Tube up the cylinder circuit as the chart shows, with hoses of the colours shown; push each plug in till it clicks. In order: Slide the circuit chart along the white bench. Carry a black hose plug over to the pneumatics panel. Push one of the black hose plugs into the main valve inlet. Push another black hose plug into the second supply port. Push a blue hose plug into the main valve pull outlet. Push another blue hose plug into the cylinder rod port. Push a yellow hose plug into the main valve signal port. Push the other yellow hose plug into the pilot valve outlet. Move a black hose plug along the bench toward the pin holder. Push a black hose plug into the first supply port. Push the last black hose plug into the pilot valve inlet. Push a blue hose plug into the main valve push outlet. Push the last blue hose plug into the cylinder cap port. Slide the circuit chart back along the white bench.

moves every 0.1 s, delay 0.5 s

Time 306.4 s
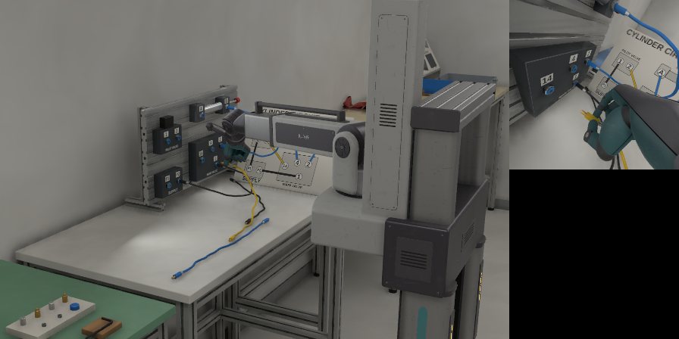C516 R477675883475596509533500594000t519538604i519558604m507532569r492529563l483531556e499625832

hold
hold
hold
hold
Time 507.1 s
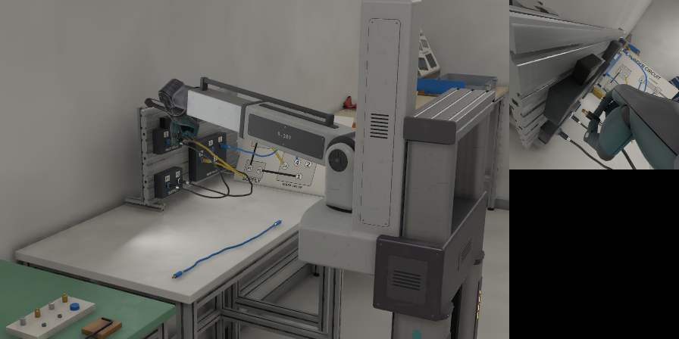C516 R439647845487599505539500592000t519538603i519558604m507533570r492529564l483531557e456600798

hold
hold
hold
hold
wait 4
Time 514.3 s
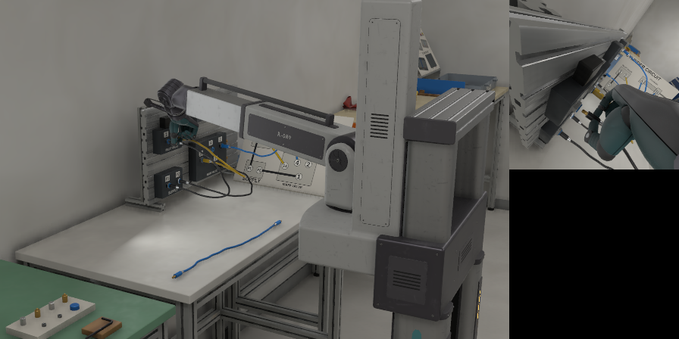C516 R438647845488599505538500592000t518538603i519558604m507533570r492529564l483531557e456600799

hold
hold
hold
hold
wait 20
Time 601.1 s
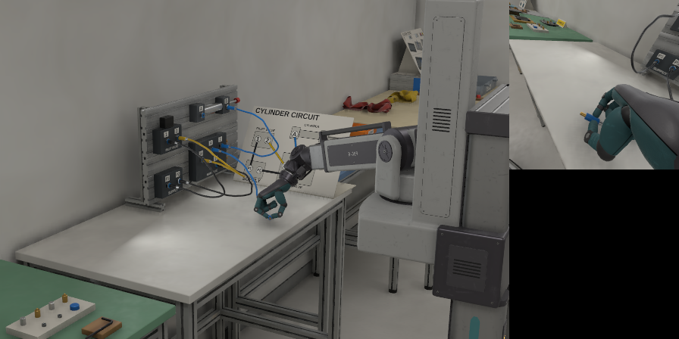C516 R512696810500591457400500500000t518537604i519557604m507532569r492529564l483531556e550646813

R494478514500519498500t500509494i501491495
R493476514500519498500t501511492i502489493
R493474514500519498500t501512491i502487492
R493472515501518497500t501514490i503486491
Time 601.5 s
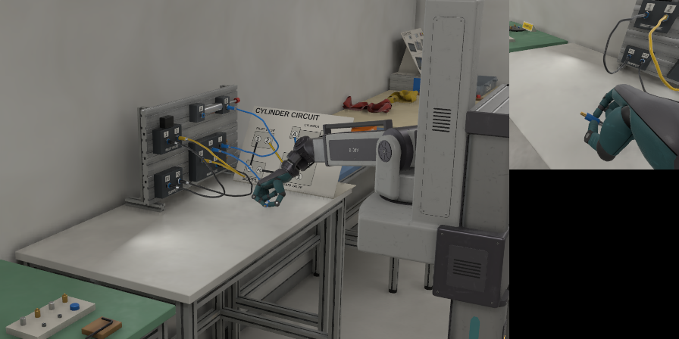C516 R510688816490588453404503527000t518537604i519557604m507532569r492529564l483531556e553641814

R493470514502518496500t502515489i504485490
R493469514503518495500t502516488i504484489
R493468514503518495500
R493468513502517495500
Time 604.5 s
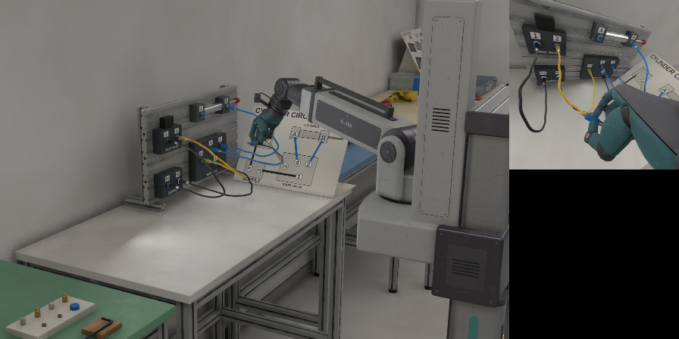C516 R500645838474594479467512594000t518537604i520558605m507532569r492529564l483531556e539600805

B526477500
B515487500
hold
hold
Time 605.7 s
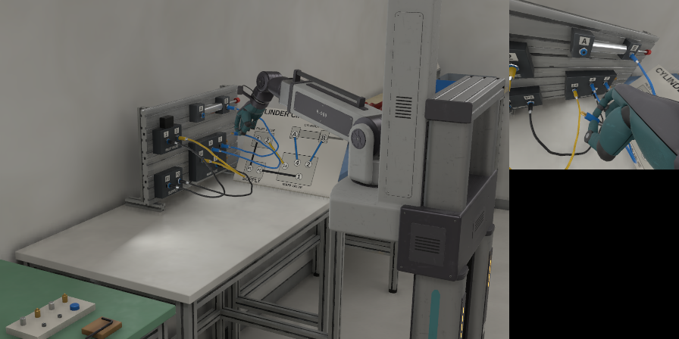C516 R487645873474594479467512594000t518537604i520558605m507532569r492529564l483531556e526600839

R497497503500505499500t502507494
R494494506500510498500
R492492508500512498500
R492491509499514497500t500509494i501490494m500500501
R492490510499516497500t500511493i502489493
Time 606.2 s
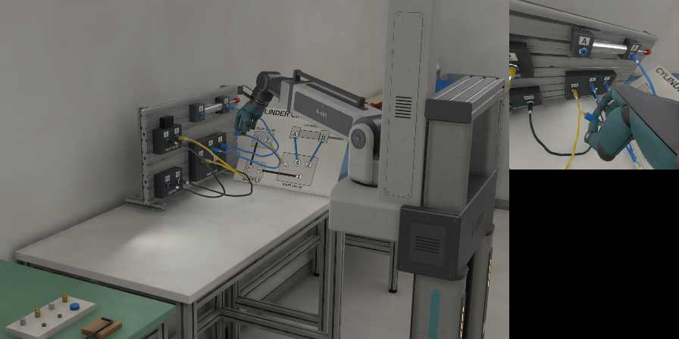C516 R487645873474594479467512594000t518537604i520558605m507532569r492529564l483531556e526600839

R491490510499516497500t500512491i502487491
R491491509499515497500t501514490i503486490
R491491508499514498500t501516489i504485490
R492492508499512498500t501516488i503484489
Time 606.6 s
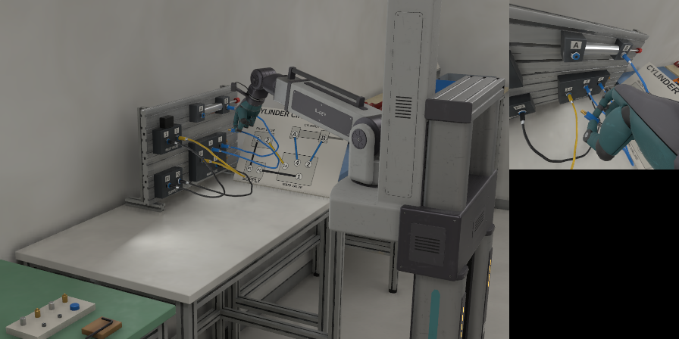C516 R485643876474595482482514597000t520537603i520558605m507532569r492529564l483531556e522597839

R493493508499511498500
R494494506499510498500
R495495505499509498500t501515489i503486491
R496496505499507499500t501514490i503487492m500500499
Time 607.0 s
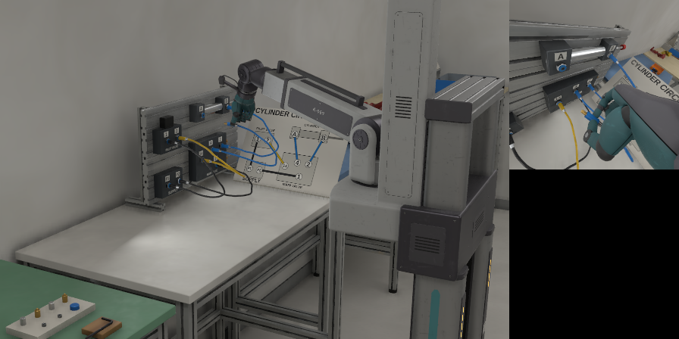C516 R481638880474596486506516599000t519537603i520557604m507532570r492529564l483531556e513592840

R496496505499506499500t500509493i502491495r500500498l501500500
Rt499507494i501493496
hold
Rr500500499l500500501
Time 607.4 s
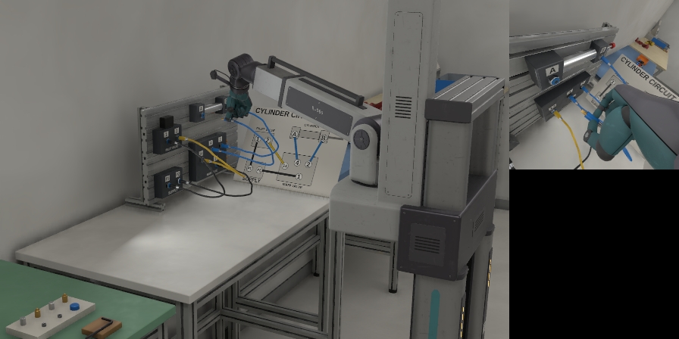C516 R479635883475596489523517596000t519537604i519557604m507532570r492529564l483531556e505589842

hold
hold
hold
R499500501
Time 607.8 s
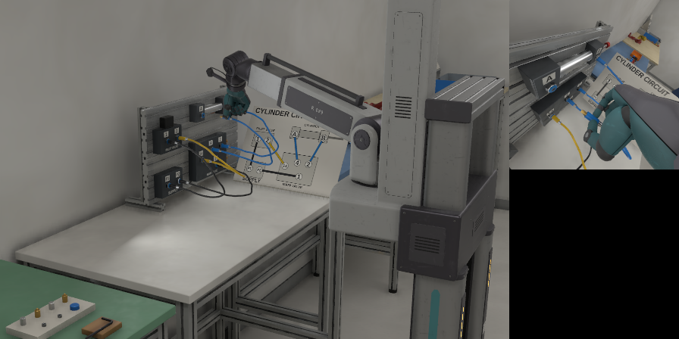C516 R478634884475596490530517594000t519538604i519558604m507532569r492529563l483531556e502587844

hold
hold
hold
hold
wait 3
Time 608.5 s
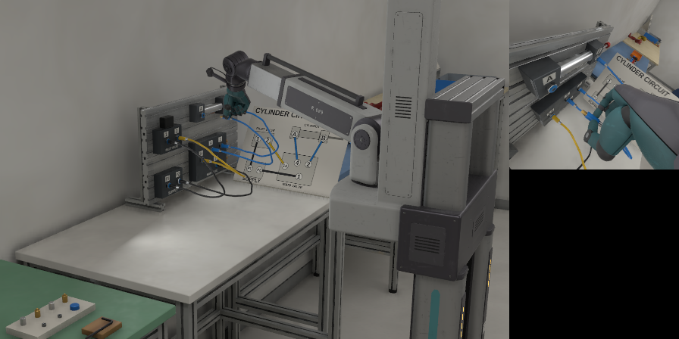C516 R477634884475596490530517594000t518538603i519558604m507532569r492529563l483531556e502587844

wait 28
R488500506499502496500t499506495i502491495m500500501l501500501
R477500511498504493500
R474500512497504492500
R477500510497503493500t500508494i502490493
R482499508t500510493i502488492
R487499506t500512492i502487491
R493500504500500500500t501513491i502486491
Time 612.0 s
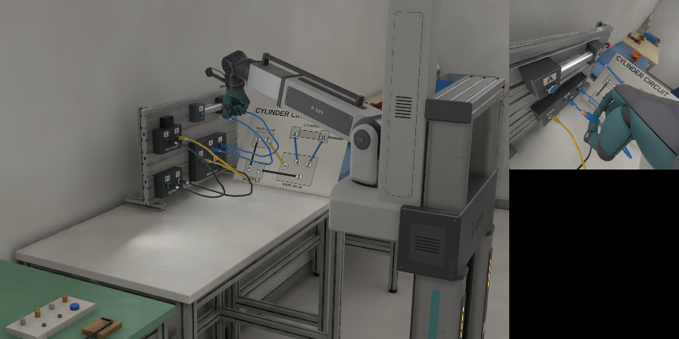C516 R476634885477597490532517593000t518537603i519558604m507532569r492529563l483531556e498587845

Rt500509493i501490494m500500499l501500500
Rt500507495i501493496
hold
hold
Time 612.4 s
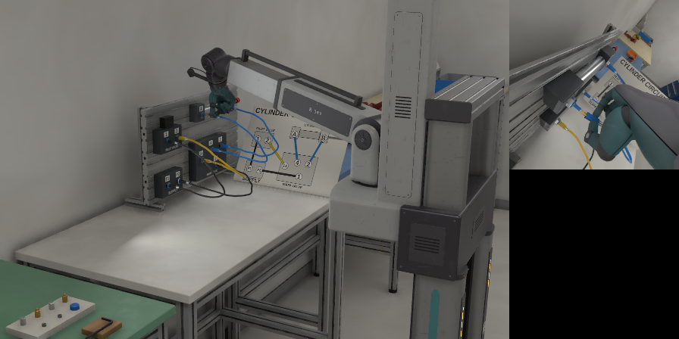C516 R466634889486598487537517591000t518537603i520557604m507532570r492528564l483531556e484585852

Ri501492496l500500501
hold
hold
hold
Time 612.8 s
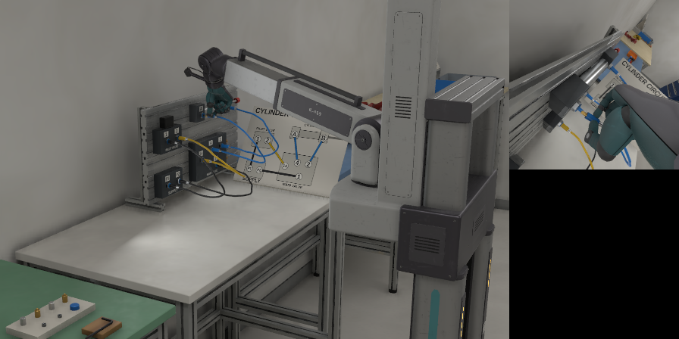C516 R464634890486598487537517591000t517537604i519557604m507532569r492528564l483531556e482585853

hold
hold
hold
hold
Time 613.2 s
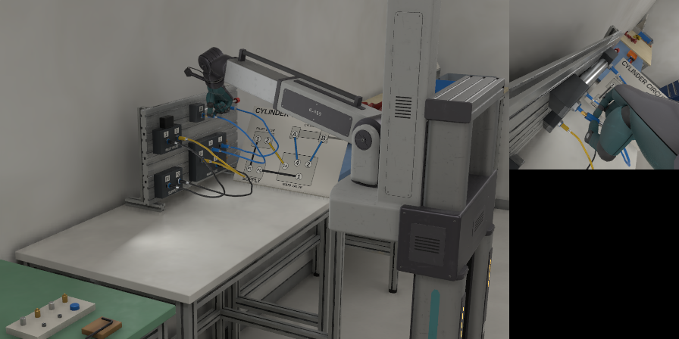C516 R464634890486598487537517591000t517537604i519558604m507532569r492528563l483531556e482585853

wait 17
Rt501507494m500500501l501500501
hold
hold
hold
hold
hold
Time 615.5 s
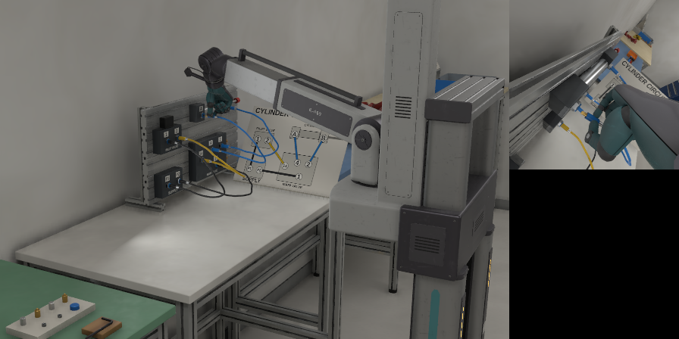C516 R464634890486598487537517591000t517537604i519558604m507532569r492528564l483531556e482585853

hold
hold
hold
hold
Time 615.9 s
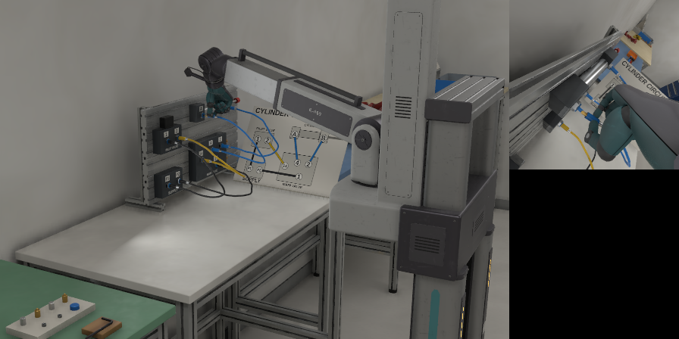C516 R464634890486598487537517591000t517537603i519558604m507532570r492528564l483531556e482585853

hold
hold
hold
hold
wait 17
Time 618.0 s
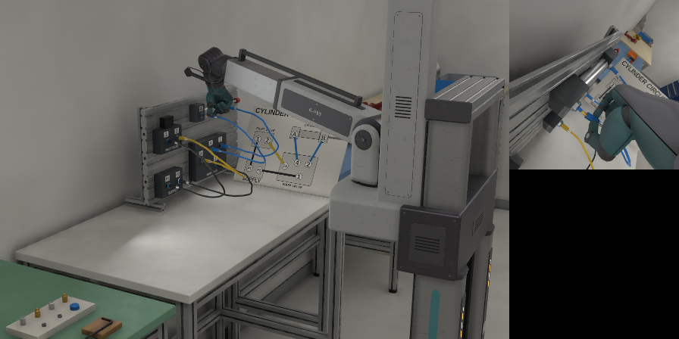C516 R464634890486598487537517591000t517537603i519558604m507532570r492528564l483531556e482585853

hold
hold
hold
hold
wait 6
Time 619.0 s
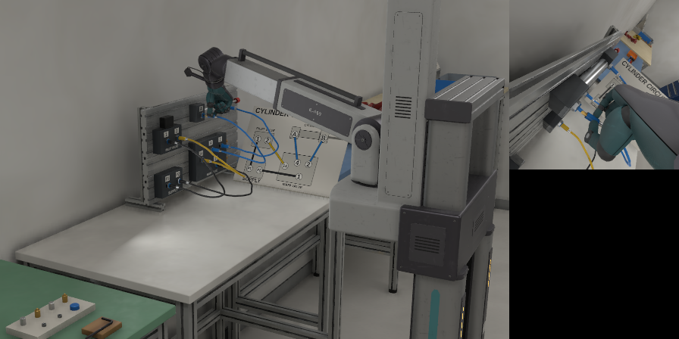C516 R464634890486598487537517591000t517537603i519558604m507532570r492528564l483531556e482585853

Rt501508494i501493497
hold
hold
hold
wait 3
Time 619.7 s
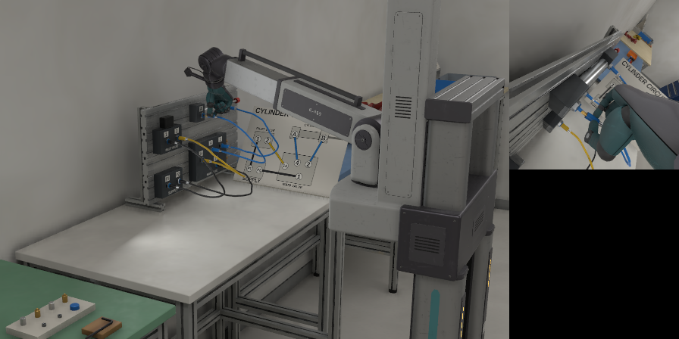C516 R464634890486598487537517591000t518537603i519558604m507532570r492528564l483531556e482585853

R499499500500505499500
R498499500499508499500
R497499500499508499500
R497500500499506499500
R498500500500504499500
hold
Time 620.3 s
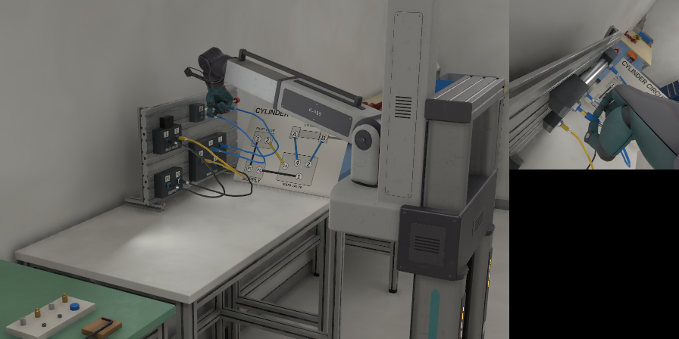C516 R464634890486598487537517591000t518537603i519558605m507532570r492528564l483531556e482585853

hold
hold
hold
hold
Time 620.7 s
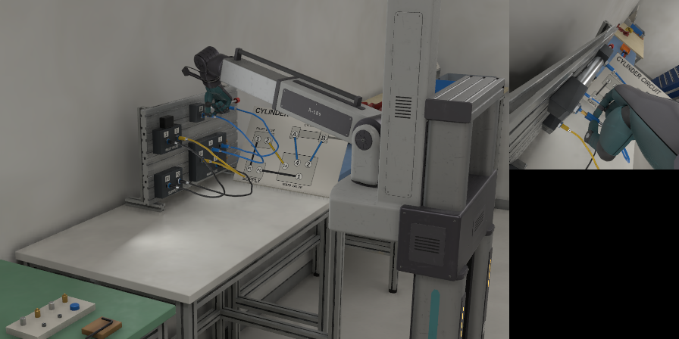C516 R464633890486598488548518586000t518537603i519558605m507532570r492528564l483531556e479584854

Rt501507494i502492495
hold
hold
hold
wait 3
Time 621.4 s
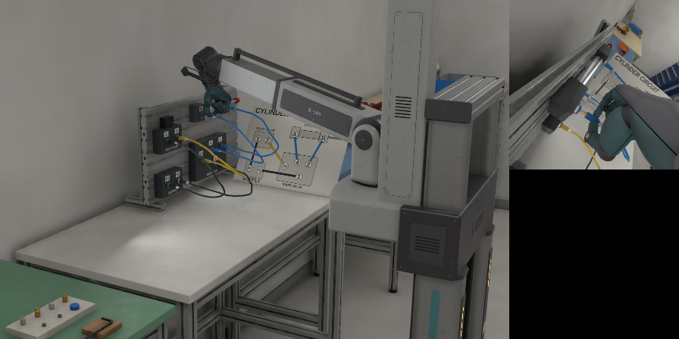C516 R463633890486598489549517585000t518537603i519558605m507532570r492528564l483531556e478584854

hold
hold
hold
hold
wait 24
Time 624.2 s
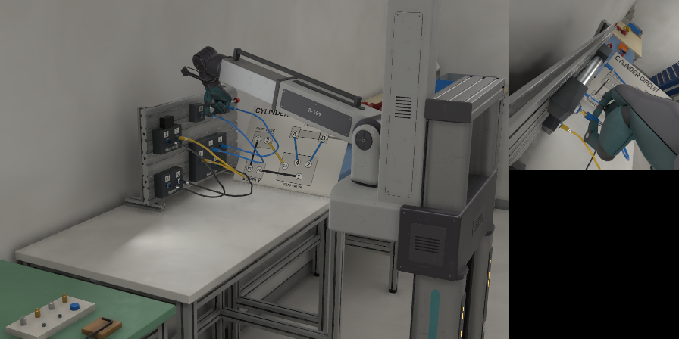C516 R463633890486598489549517585000t518537603i520558604m507532570r492528564l483531556e478584854

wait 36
Rt502507494
hold
hold
hold
hold
hold
hold
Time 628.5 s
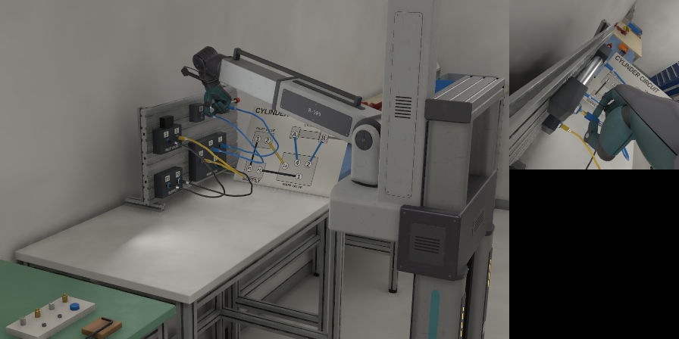C516 R463633890486598489549517585000t518537603i520558604m507532570r492528564l483531556e478584854

hold
hold
hold
hold
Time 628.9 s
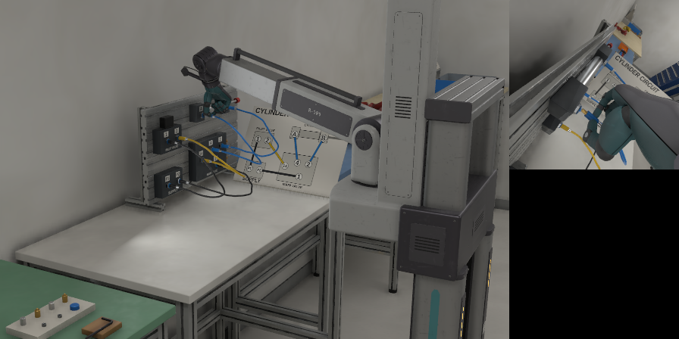C516 R463633890486598489549517585000t520537603i520558604m507532570r492528564l483531556e478584854

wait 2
R499501501
R498501501
R498500502
R498500502
R498500501
R498500501t499508494
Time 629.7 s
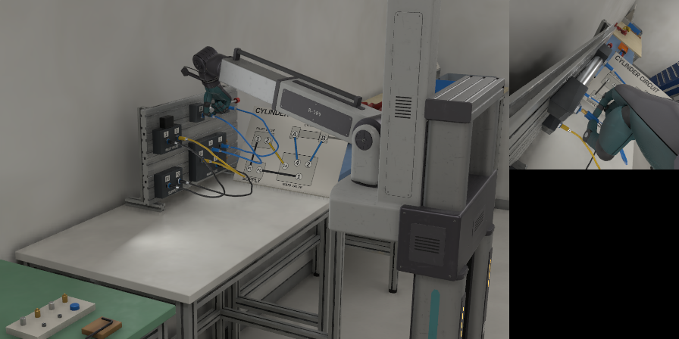C516 R463633890486598489549517585000t520537603i520558604m507532570r492528564l483531556e478584854

Ri501492496
R498500502t500510493i501490495
Rt501512491i502488493
R498500501t501513491i502487492
